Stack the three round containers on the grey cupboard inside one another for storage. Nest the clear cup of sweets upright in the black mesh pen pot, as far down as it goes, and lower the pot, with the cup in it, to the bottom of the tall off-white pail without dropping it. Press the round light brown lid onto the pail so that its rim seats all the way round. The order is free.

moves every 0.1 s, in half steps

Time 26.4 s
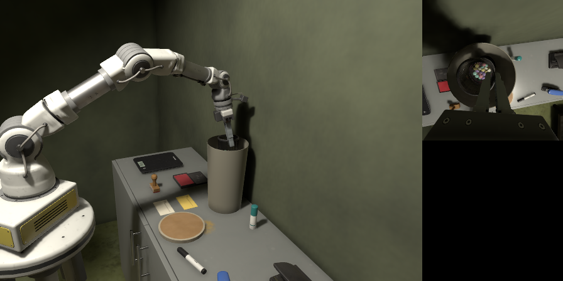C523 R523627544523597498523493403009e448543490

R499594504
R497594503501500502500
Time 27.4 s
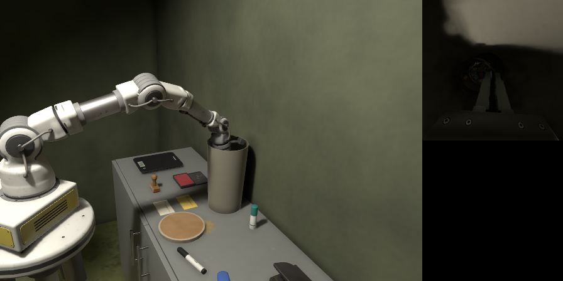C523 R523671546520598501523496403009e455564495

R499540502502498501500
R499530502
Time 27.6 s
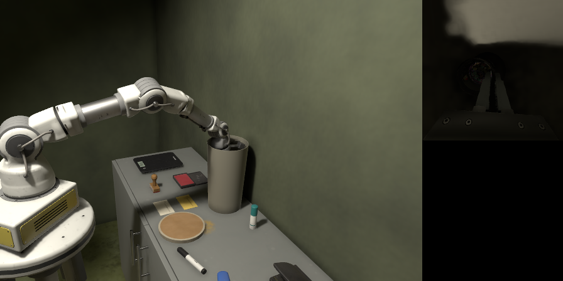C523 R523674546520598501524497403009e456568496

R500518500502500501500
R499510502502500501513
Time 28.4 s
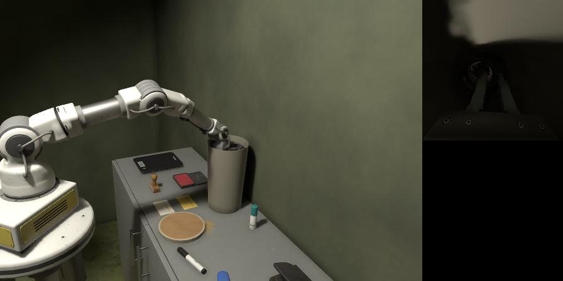C523 R523677546519598503524498403022e457569496

R501472498
R501444498498500499500
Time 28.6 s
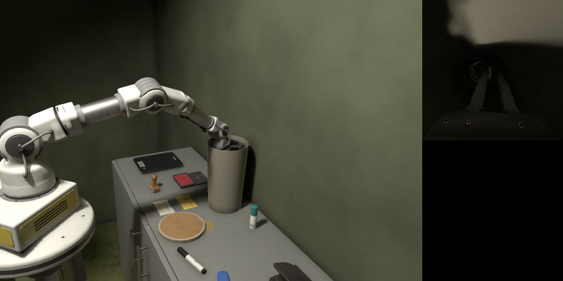C523 R523673546519598502524498403022e456568495

R501420496496500499500
R501400496497500497500
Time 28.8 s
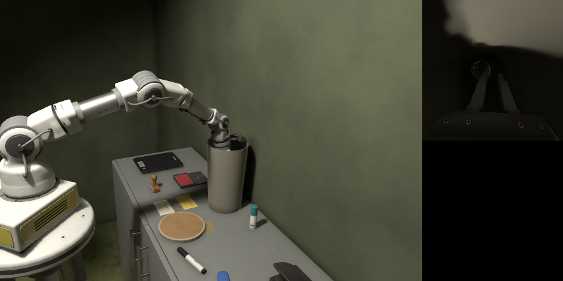C523 R523664546520598501524496403022e455563495

R502388494497502497500
R502376494
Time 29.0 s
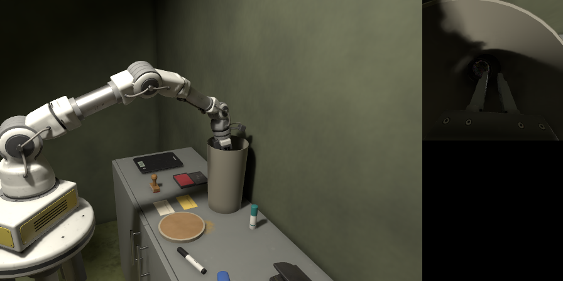C523 R523656545521598500524495403022e453555493

R502370494496500499500
R499372496
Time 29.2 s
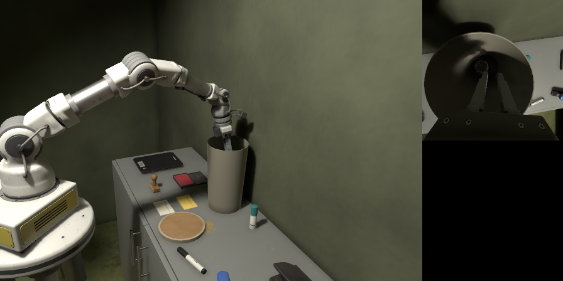C523 R523639544522598499524494403022e451549492

R497384497498500499500
R491408495501502498500
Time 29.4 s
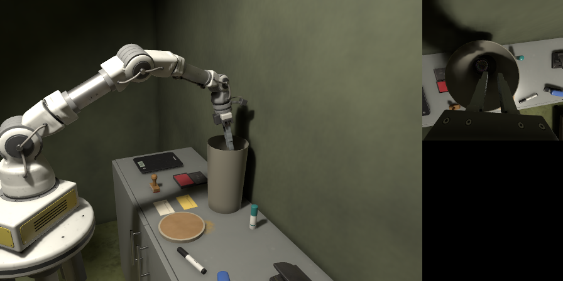C523 R523630544522598499523494403022e448543490

R484430491502508499500
R467450478505520497500
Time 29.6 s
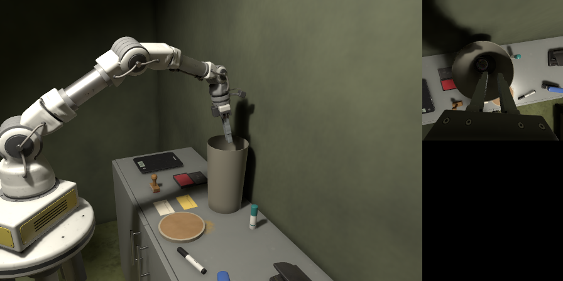C523 R521621543523597499520495402022e445538489

R451466459512536495500
R437482443517550490500
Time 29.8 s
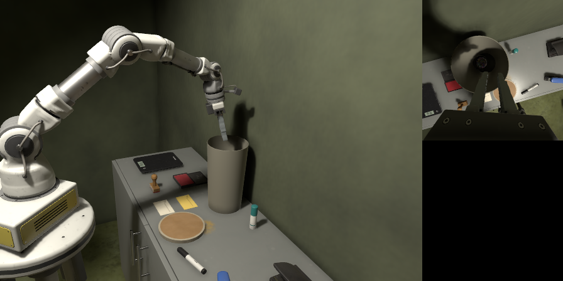C523 R515618538525597501506499400022e441531485

R431498435520560489478
R434524440521564491500
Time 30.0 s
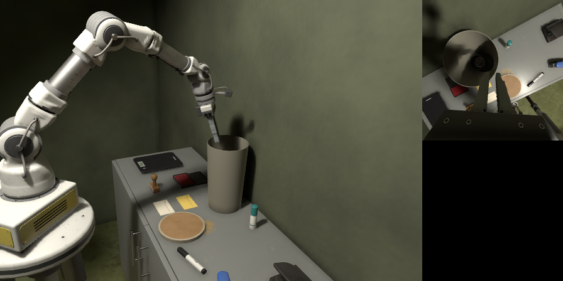C523 R508619532530595502484507402006e433522481

R442550448521566491500
R450576457521566491500
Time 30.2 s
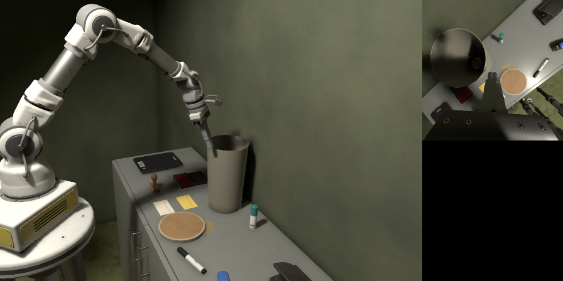C523 R503625526533594502462515409000e427517480

R454592464522566489500
R457602467522564489500
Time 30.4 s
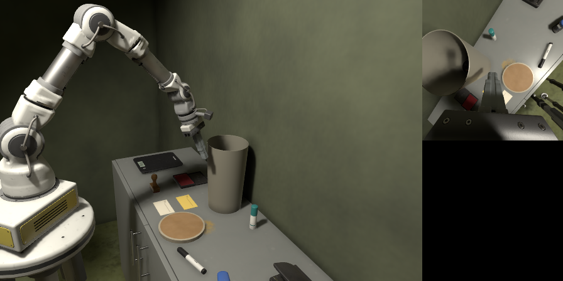C523 R498634523537593501443524421000e424516484

R457606467522566489500
R457606469522566489500
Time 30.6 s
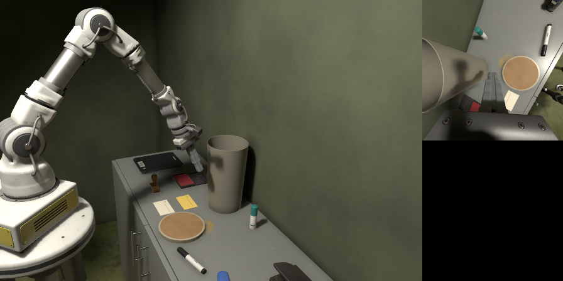C523 R494645519540591500428532438000e422519492

R457606469522566489500
R459602468522566489500
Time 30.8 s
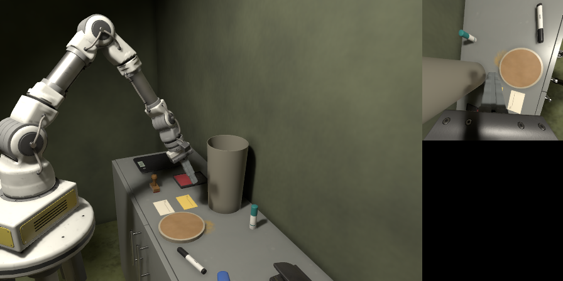C523 R491653517543590498420537453000e418525504

R460602466522566489500
R462600466520564487500
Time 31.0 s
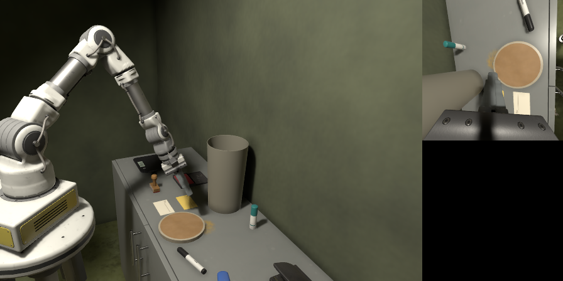C523 R486666513545589494412544481000e415533516

R462598466520564489500
R464590471517558490500
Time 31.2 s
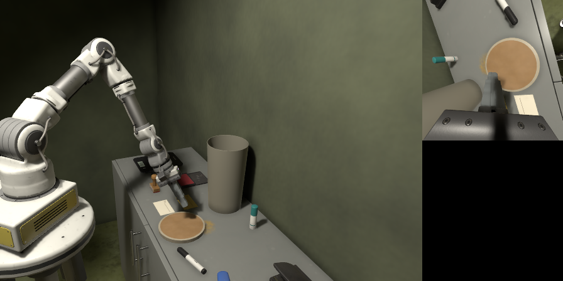C523 R483674510547588491412547499000e412544525

R472574475515546492500
R480550484510530494500
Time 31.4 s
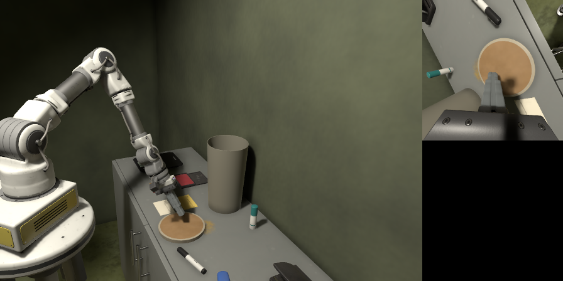C523 R479683507548587487415550519000e410552531

R486532490507520498500
R493514496504510499500
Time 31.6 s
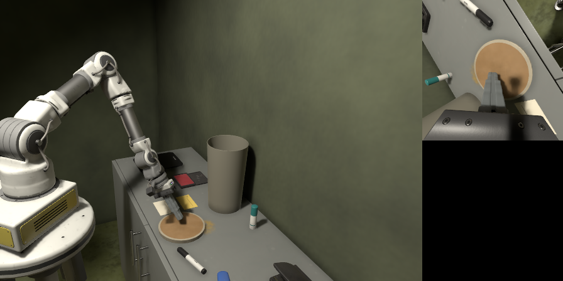C523 R478686506548587486417550525000e410555532

R496506499
hold
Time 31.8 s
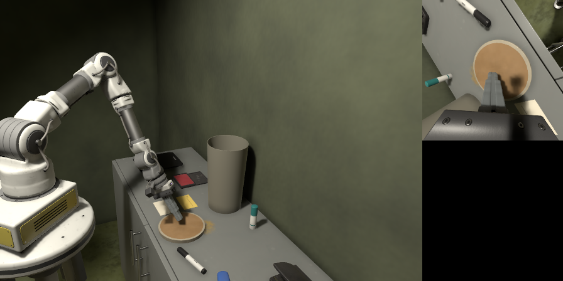C523 R478686506548587486417550526000e410556532

hold
hold
R500506500
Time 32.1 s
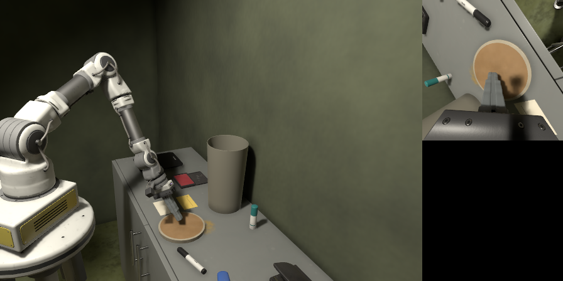C523 R478686506548587486417550526000e410556532

R500514500
R499526502
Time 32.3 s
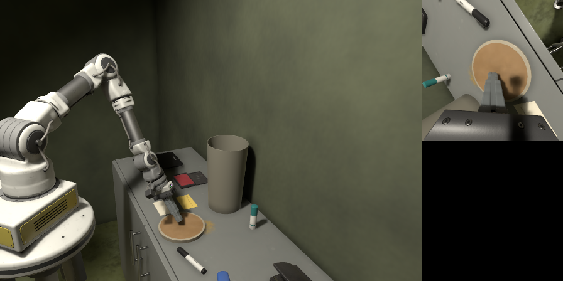C523 R478688506548587486417550526000e410557533

R501532502498500499500
R498526501
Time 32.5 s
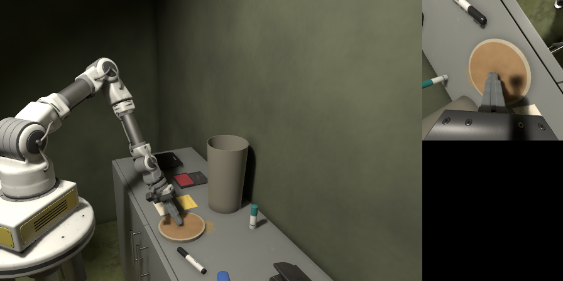C523 R478691507548587485417550526000e411560534

R492514498
R478508490
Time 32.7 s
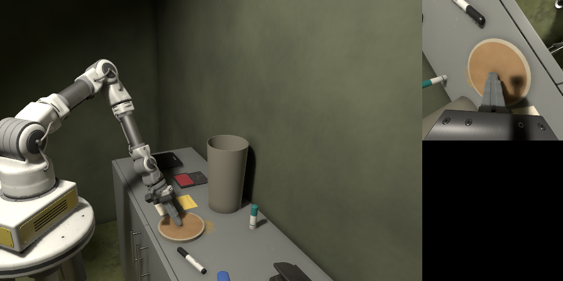C523 R477692506548586485418551526000e410562535

R462508481499500502500
R447506473
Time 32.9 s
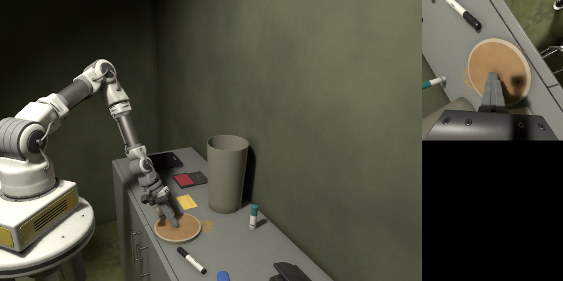C523 R473692504548586485418550526000e408562535

R442506471
R442506471
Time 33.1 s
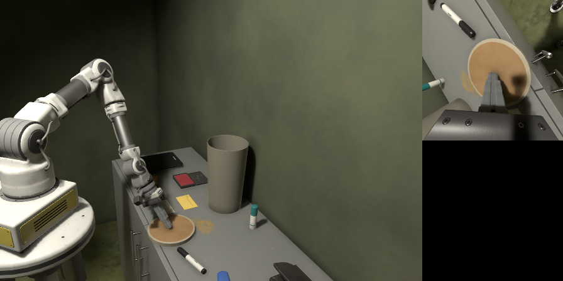C523 R469692502548586485418550526000e405562536

R447506473
R458506478
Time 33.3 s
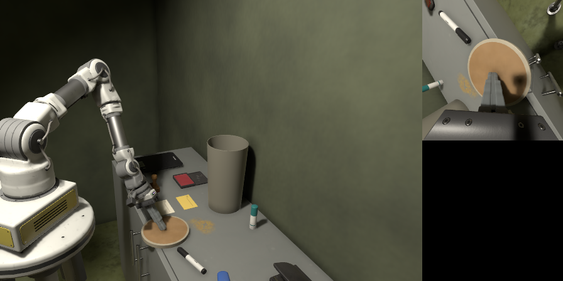C523 R463692499548586485418550525000e402562537

R471506486
R484506491
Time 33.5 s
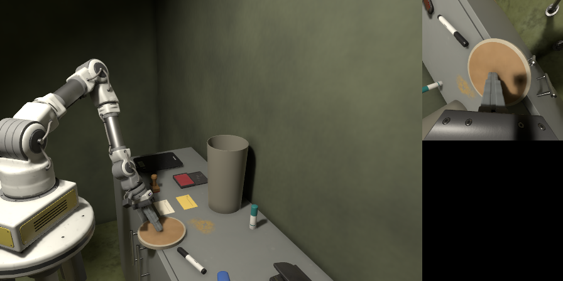C523 R460692498548586485418550525000e401562538

hold
hold
hold
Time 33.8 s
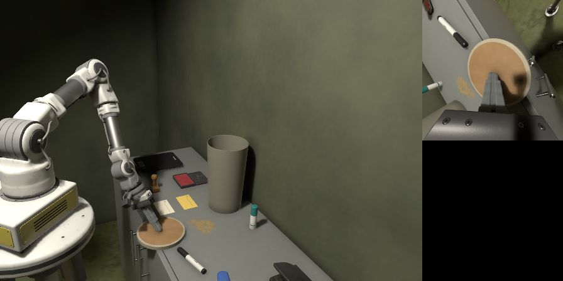C523 R460692498548586485417550526000e401562538

R498500499
R496494499
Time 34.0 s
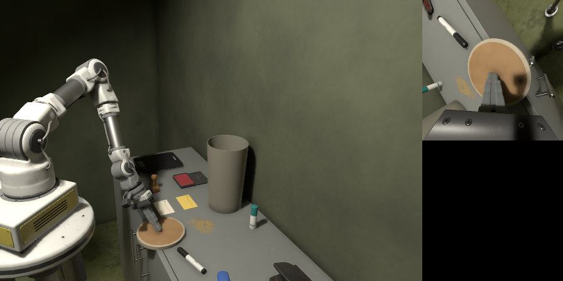C523 R460692498548587485417550525000e401562538

R491484502499500498500
R484478506496500491500
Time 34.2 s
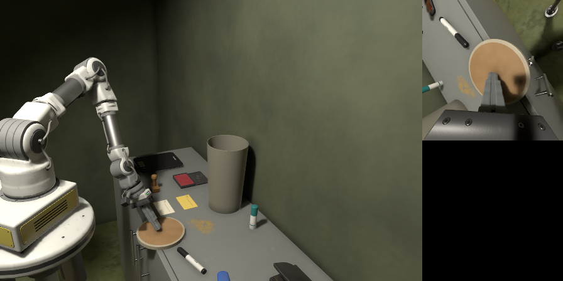C523 R459690498549586485418551525000e399561538

R470482512492500477500e375538531
R458492515489502466500
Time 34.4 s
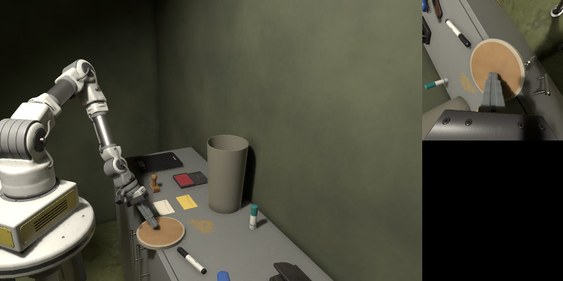C523 R457688499554583483421556524000e388564541

R451496518486500461500
R454498516486500461500
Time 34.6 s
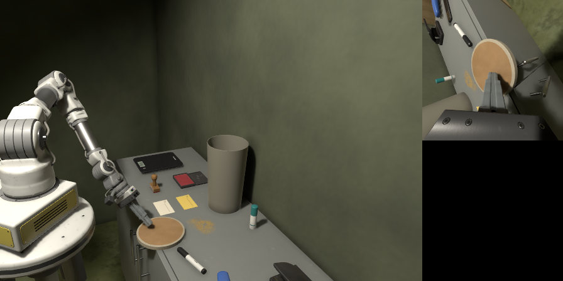C523 R451688501567571478432570521000e365575543

R458500517487500463500
R458502517489500464500
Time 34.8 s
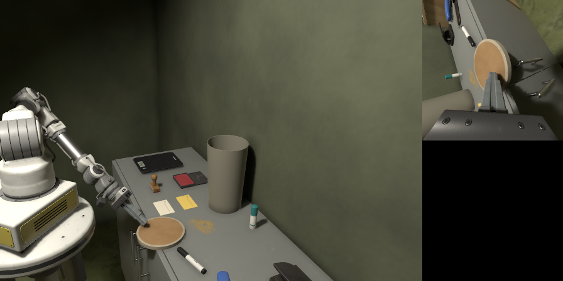C523 R446688502575561475442579518000e341589537

R468500516493498473500e357614404
Re446544456
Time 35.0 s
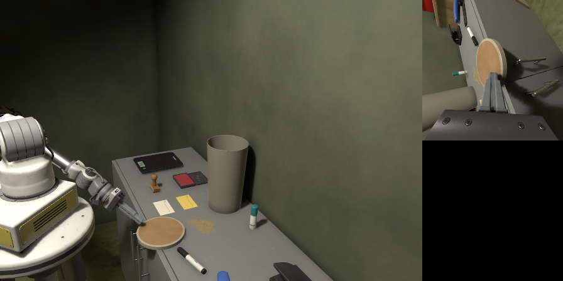C523 R443688504581554475449584516000e324603525

Re498498499
Re511486511
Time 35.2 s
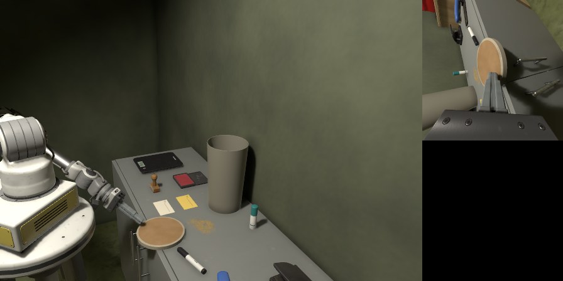C523 R444688504581553475449584516000e324603525

hold
Re510488509
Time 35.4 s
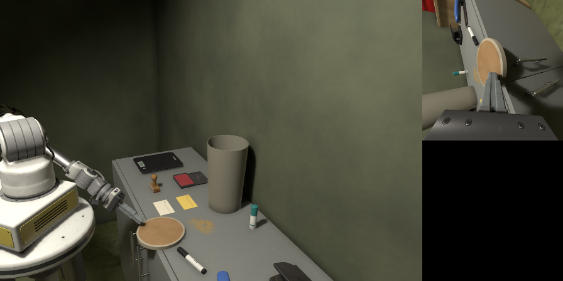C523 R443688504581554475449584516000e325602526

hold
Re510488509
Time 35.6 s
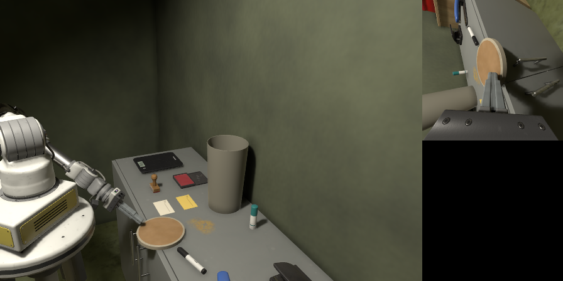C523 R443688504581554475449584515000e326601526

hold
Re510488509
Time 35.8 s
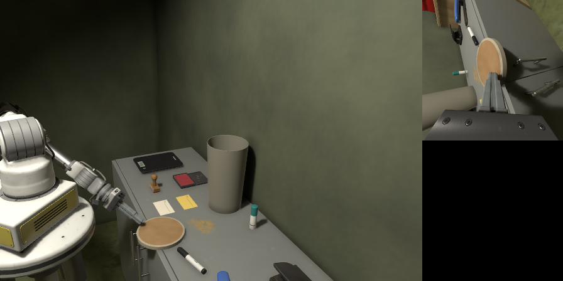C523 R444688504581554475449584516000e326600527

hold
Re512488510
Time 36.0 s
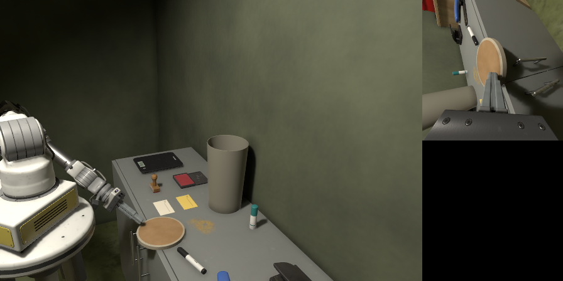C523 R443688504581554475449584516000e327599528

hold
Re512488510
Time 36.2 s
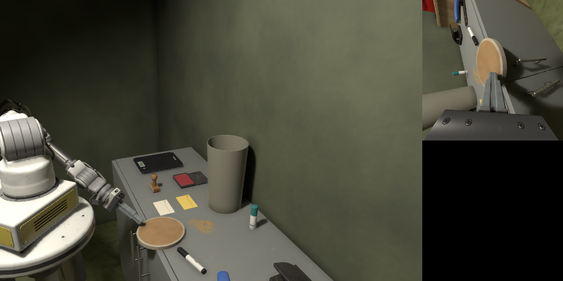C523 R444688504581554475449584515000e328598529

Re516488511
Re517482513
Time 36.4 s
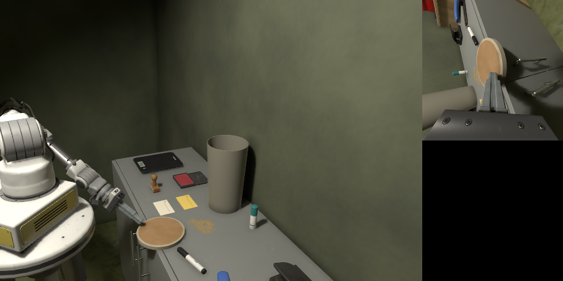C523 R443688504581554475449584515000e330596530

R500500500500500500530e519482514
R486502506496500484500
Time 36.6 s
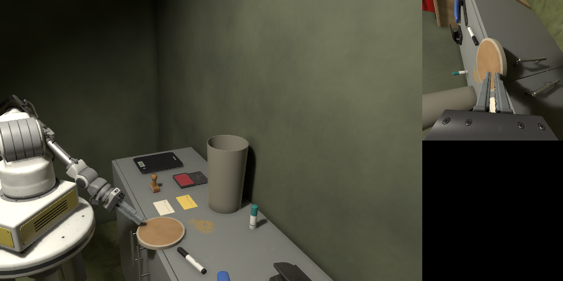C523 R443688504581553475449585515015e331595531

R467506516488500461500
R458512517483500450500
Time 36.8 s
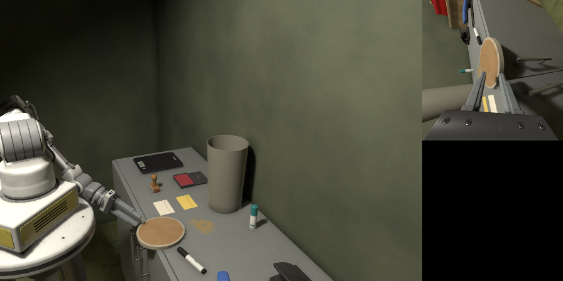C523 R439689506588538473463592511030e332595532

R468518512483500450500
R487520503484500454500
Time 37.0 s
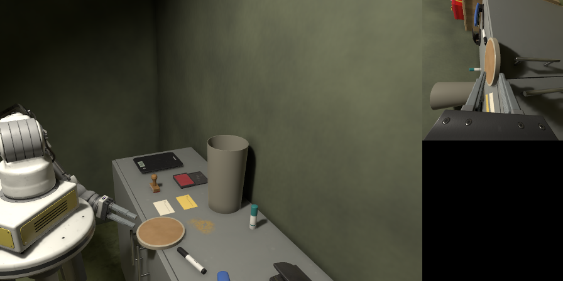C523 R436691507593521471480598506030e332602531

R501524498487500459500
R507522496490500470500
